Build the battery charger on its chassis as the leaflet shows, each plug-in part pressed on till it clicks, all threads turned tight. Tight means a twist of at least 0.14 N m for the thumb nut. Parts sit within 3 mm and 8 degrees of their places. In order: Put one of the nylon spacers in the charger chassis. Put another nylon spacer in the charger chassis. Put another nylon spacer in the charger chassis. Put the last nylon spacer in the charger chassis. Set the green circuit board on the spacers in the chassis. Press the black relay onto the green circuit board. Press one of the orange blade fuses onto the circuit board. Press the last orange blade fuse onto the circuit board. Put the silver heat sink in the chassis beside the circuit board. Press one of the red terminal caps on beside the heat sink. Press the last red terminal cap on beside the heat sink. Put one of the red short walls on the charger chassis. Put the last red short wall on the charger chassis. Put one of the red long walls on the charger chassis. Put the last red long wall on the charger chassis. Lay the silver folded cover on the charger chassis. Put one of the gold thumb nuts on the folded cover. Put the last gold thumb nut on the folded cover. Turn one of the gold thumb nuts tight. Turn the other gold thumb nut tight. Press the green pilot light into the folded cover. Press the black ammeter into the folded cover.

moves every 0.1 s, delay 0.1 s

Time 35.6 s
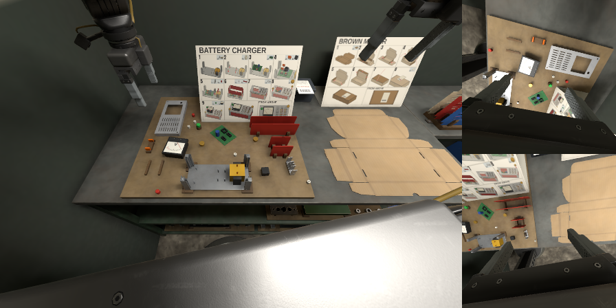C554 R591544345490598516599509510110e625484275 L438574356500600500500500600110e414495297 E489555

R525498495509504508500e529519472
R524499496509504509500e530523472
R522502497509503509500e529527475
R520505498509503510500e529531476
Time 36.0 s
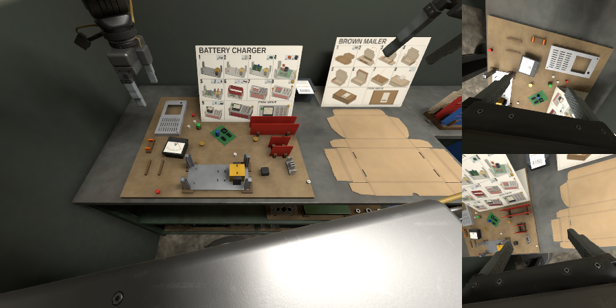C554 R601543344480594528598520506110e637493264 L438574356500600500500500600110e414495297 E489555

R516507499509502511500e528535479
R511508501510501511500e526538482
R505509503510500511500e525542486
R499509506510499512500e522544492
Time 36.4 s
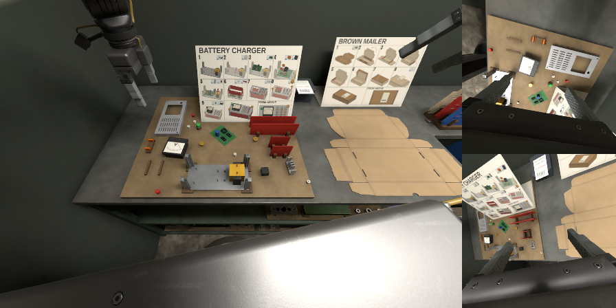C554 R607546343467585541594533508110e648509256 L438574356500600500500500600110e414495297 E489555

R493509509510498512500e520547498
R487509512510496513500e517548504
R480507514510494512500e514547510
R474507515510493512500e509546517
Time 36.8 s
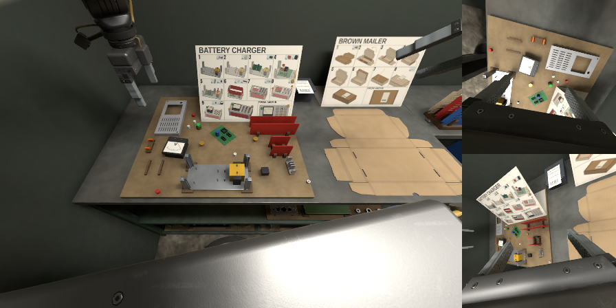C554 R604550347451571550586548517110e655528257 L438574356500600500500500600110e414495297 E489555

R467508517509491511500e506546524
R461511517507488510500e502543532
R456516517505485507500e496537539
R451523516504481505500e491533545
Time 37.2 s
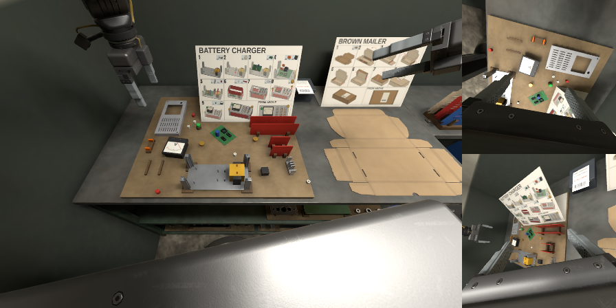C554 R590554354434557549575557535110e655545270 L438574356500600500500500600110e414495297 E489555

R447528514502479502500e486529550
R445529510501478499500e482517550
R443527506502477497500e479508551
R444526502502476495500e476499549
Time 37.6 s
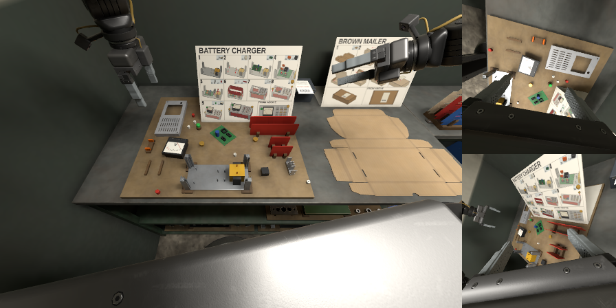C554 R569564359421554529560557556110e648553290 L438574356500600500500500600110e414495297 E489555

R446525499502476493500e472494549
R450521497504477491500e470487545
R454520496505477489500e467480543
R460517495505479488500e466474538
